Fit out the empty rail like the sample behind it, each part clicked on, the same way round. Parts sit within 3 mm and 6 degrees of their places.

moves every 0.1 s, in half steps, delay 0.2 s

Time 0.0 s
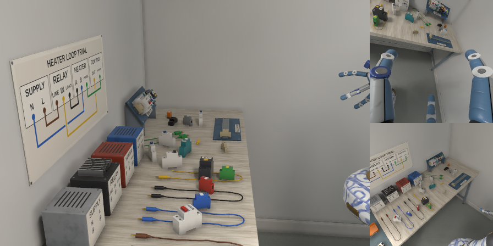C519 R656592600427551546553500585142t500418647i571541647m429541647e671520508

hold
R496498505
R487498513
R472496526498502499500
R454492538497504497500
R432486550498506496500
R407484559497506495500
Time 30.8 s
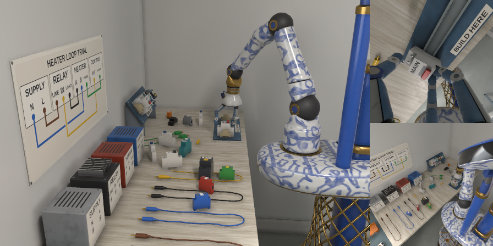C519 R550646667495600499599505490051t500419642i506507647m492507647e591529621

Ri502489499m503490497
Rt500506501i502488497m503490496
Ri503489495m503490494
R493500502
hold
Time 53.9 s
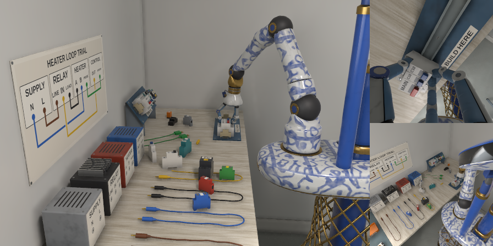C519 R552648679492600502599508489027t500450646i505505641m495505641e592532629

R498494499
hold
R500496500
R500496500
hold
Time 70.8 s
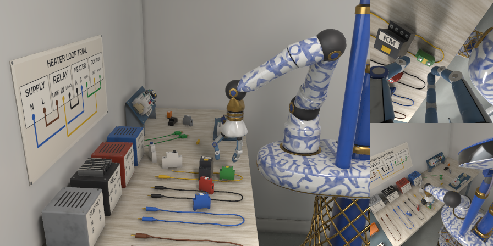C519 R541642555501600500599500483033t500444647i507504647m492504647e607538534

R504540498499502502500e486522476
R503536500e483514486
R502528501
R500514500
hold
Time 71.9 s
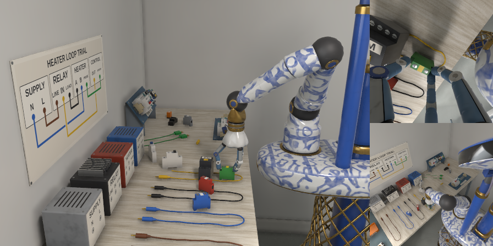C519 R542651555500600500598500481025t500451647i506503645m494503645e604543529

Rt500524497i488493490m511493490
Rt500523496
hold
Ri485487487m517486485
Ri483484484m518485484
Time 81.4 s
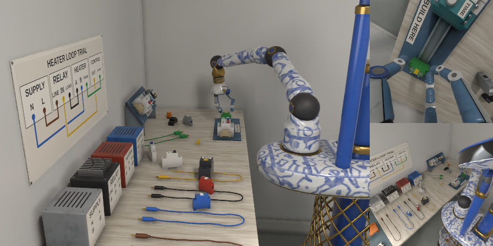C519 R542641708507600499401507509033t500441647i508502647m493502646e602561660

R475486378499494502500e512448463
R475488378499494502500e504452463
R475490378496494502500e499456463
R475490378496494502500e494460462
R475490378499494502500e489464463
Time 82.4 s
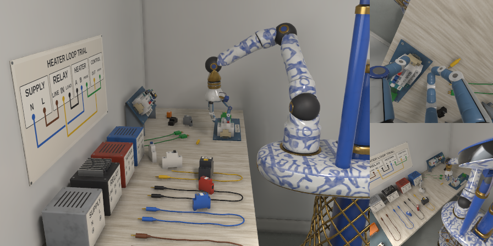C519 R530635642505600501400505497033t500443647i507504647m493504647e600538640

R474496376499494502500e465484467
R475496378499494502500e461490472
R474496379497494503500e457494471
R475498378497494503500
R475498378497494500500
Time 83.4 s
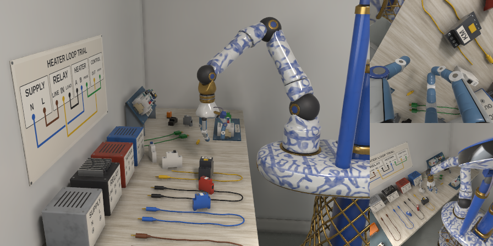C519 R518634582503600501401504487033t500443647i507504647m493504647e575534620

R475502380499494502500e434520447
R475504380499492502500e435526443
R477504379499492502500e438530437
R477504379499494504500e443532431
R477506379499494504500e446536426
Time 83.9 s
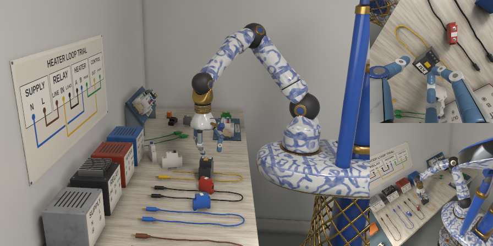C519 R512634550503600501402503481033t500443647i507504647m492504647e558540605

R475508380497494503500e450540422
R475510380497494503500e454544417
R477514382497494503500e459550411
R479520388500494503500e466552411
R483524422500496503500
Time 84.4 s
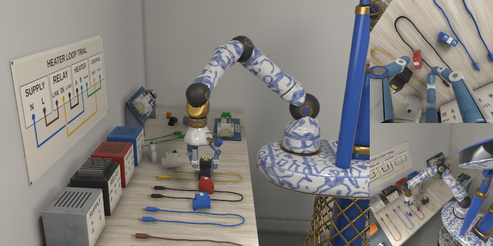C519 R507636519501600501403501476033t500443647i507504647m492504647e545552583

R490526458
R496516489
hold
hold
hold
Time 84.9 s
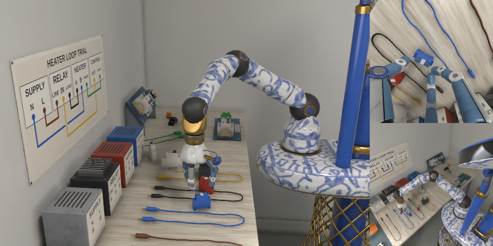C519 R504642504500600501403501474033t500443647i507504647m493504647e541558573

hold
R499500502
hold
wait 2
R500516500497500500500
R500534500
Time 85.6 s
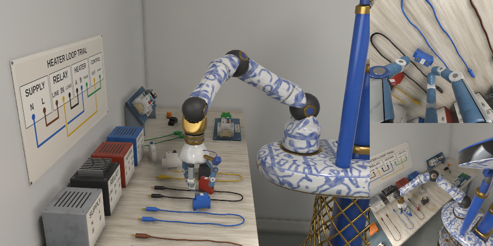C519 R504642504500600500403500474033t500443647i507504647m493504647e541558573

R502542501
R502540501500502500500
R502524501
R500508500
hold
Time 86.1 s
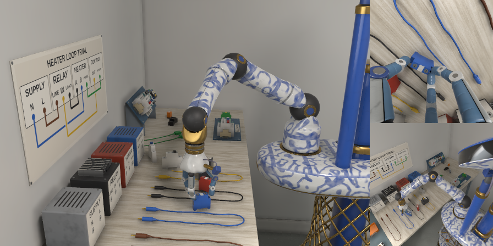C519 R504650505500600499403500475033t500443647i507504647m493504647e539561573

hold
Rt500519500i496498497m511494491
Ri488493490
Rt500516499m510494491
Rt500522496m512492489
Rt500528494m512493489
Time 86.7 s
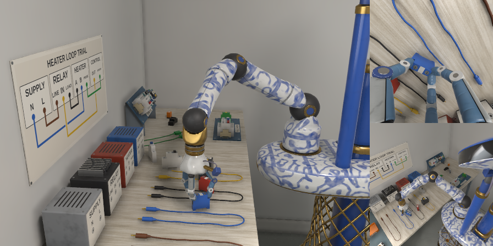C519 R504650505500600499403500475025t500452648i506503645m495503644e539561573

hold
Rm517487485
Rt500522495i489489492
hold
Rm516485485
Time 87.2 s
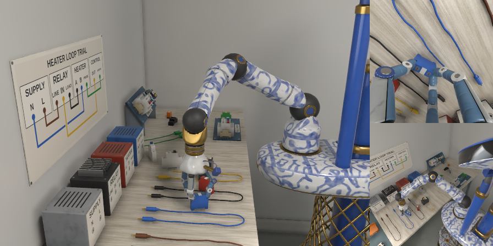C519 R504650504500600499403500475024t500457648i506507645m495507643e539561573

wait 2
R500482500
R502462504
R505432522e517468527
R509416546500502500500
R513430582500504500500
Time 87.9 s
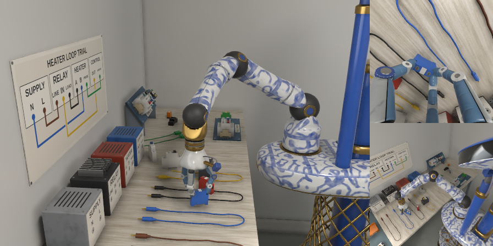C519 R504643506500600499403500475024t500457648i506507645m495507643e541557575

R522454610501506498500
R526472624501506498500e550444594
R527478627501508498500e554452592
R527482627500508497500
R527486627500506497500
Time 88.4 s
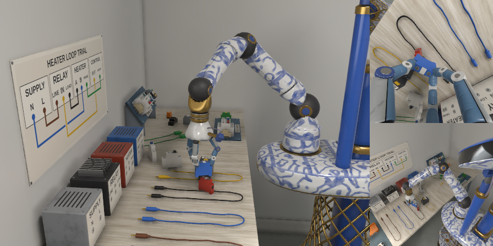C519 R509631533499600499402499479024t500457648i506507645m495507643e554542597

R528488628501506498500e573464569
R527490629501506498500e575470563
R527490629501506498500e576474556
R528492628501508498500e575478550
R527492627501508498500
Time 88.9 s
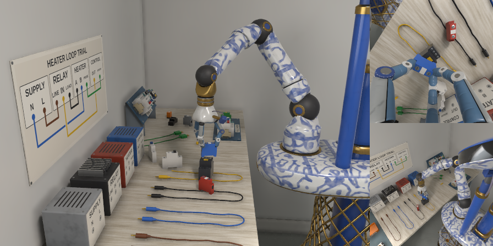C519 R516628566499600499401499485024t500457648i506507645m495507643e573533614

R525494628501506498500
R525494628501506498500e567496538
R528496628501506498500e563502540
R527496627501506498500e558504536
R527496627501508498500e552506534
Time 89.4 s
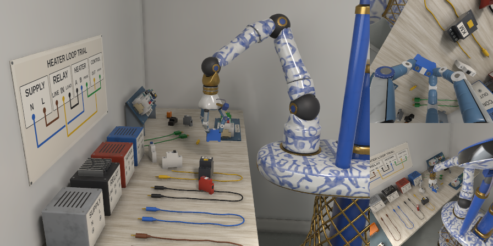C519 R522627599499600499400499490024t500457648i506507645m495507643e592530625

R527496627501508498500e548510533
R527498627501506498500e544514535
R527500627503506500500e539518534
R525500625503506500500e534522535
R527500627503506500500e530524537
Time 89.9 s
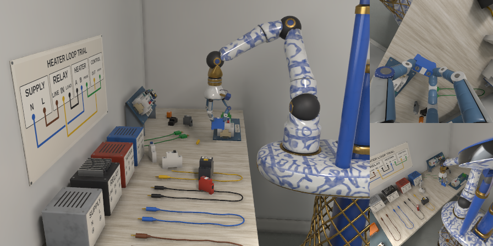C519 R529626635499600499400499497024t500457648i506507645m495507643e605533635

R527500627501508498500e524526537
R527502627501508498500e520530536
R525504625503506500500e514534537
R524504627503506500500e510536539
R524504627503506500500e504538539
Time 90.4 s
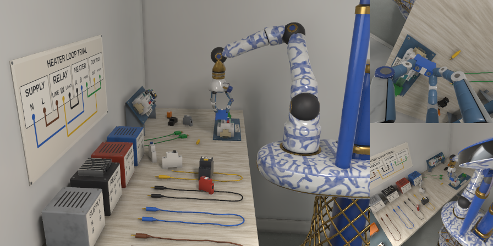C519 R535626664499600499400499502024t500457648i506507645m495507643e611541645

R525508628501508498500e499542540
R525510625501508498500e492548539
R525512625503506500500e486552540
R523518621503506500500e482556539
R518542599e480556538
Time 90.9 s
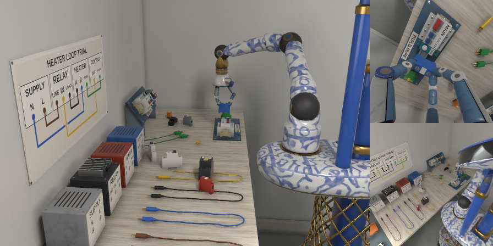C519 R542628697499600499400499508024t500457648i506507645m495507643e611553656

R512566574503504500500e484554533
R506566541e490540522
R502550514e496524512
R497526500
hold
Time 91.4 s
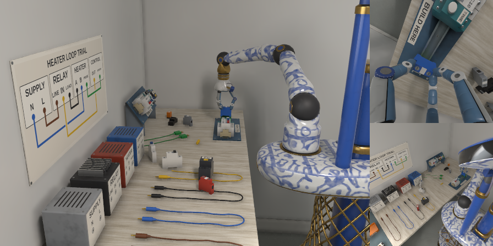C519 R545641714499600499401499511024t500457648i506507645m495507643e608565663

hold
R498500499
hold
hold
hold
R501500498
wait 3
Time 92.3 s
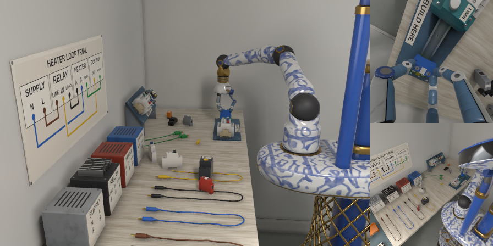C519 R545642713499600500401499511024t500457648i506507645m495507643e608565663

R499510507497500497500
R502522514495500496500
R502530517495500496500
R504530511497500495500
R502532504
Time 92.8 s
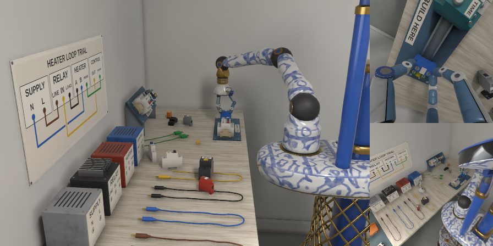C519 R545647716501600497401502511024t500457648i506507645m495507643e605569665

R499530502
R500530500
R502536501
R501536498
R503534500
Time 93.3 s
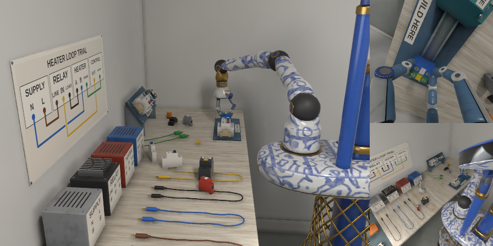C519 R545649716503600497401503511024t500456647i506506643m495506642e603571666

R502522501
R502508501
R502500501
R500496500
R501494498
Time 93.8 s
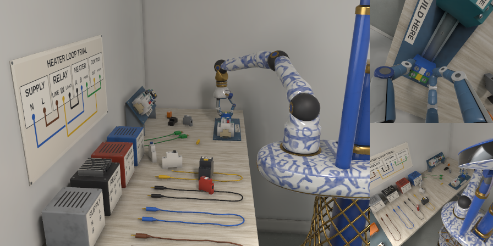C519 R545649716503600496401504511024t500456648i506506644m496506642e603571665

hold
R500496500
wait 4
R500494500
hold
hold
Rt500477499i501495503m497502502
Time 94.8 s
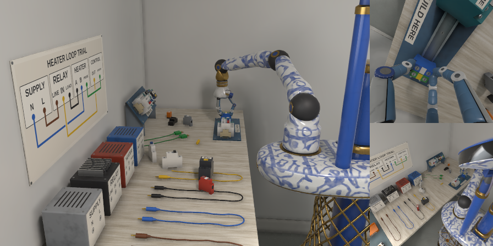C519 R546649716503600496401503511024t500456648i507507645m496507642e604571665

Rt500462494i498491501m496503503
R501494498500500500500t500463493i497489500
Rt500484496i498489499m500501500
Rt500507502i499489498m502499499
Rt500514505i500489496
Rt500512503i504491496
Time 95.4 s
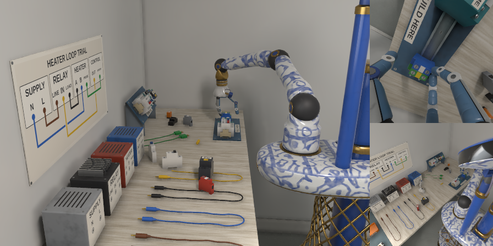C519 R545648716502600497401502511049t500421643i506504649m492509645e603570665

R506502499t500507502i509495498
Ri510496498
Ri508496497
Ri502496497
Ri494501499
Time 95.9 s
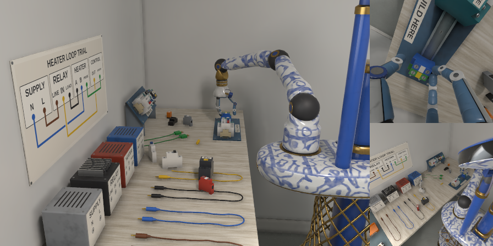C519 R545648716502600497401502511043t500436647i514502647m494508644e604570665

Ri493503501m501499499
Ri489506502m501498499
R502502501i483507500
R502504501i480509498m501497498
Ri480504494
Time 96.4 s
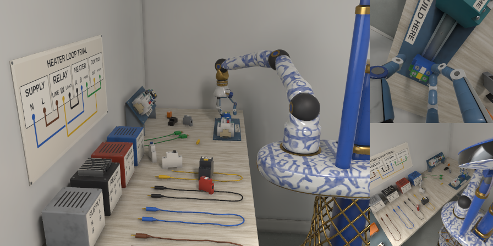C519 R545648716502600496401503511041t500436647i511504648m494508644e604570665

Ri483499492m501499500
Ri490495493
Ri498493496m502500500
R499496502i506491497e503504503
R494482498i510488497
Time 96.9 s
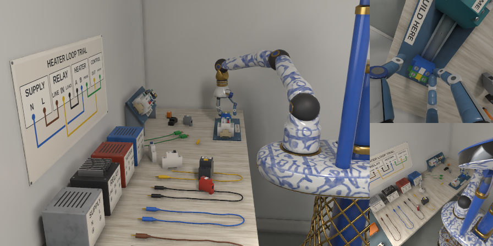C519 R545648716502600496401502511040t500436647i505509649m493507644e604570665

R480466477500490500500i509489497
R460454445500476500500i503491495
R444454422500464500500t500501499i496502499m500498501
R438464412500458500500t500502500i494507502m500498502e487466482
R436476410500456500500t500502500i495507503m500497502e484476485
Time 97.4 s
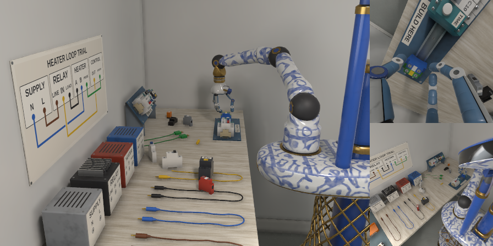C519 R537639704503600498400503492040t500437647i511498644m494507645e602564662

R435482409499456502500t500501500i497504501m500498501e478482485
R435484409499456502500e473484486
R436486407499456502500e467488487
R436490407499456502500e464492487
R436492407499456502500e459496487
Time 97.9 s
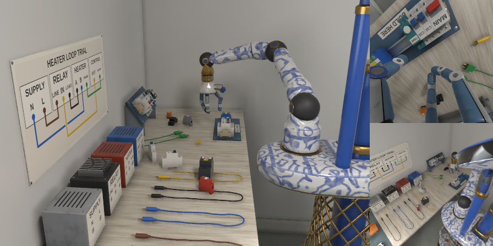C519 R521635682503600499410502457036t500438647i508503646m493505646e596559658

R435492409500456500500e454498487
R435492409500456500500e450502486
R434494406499456502500e447506483
R436496407499456502500e445508482
R436496407499456502500e442510479
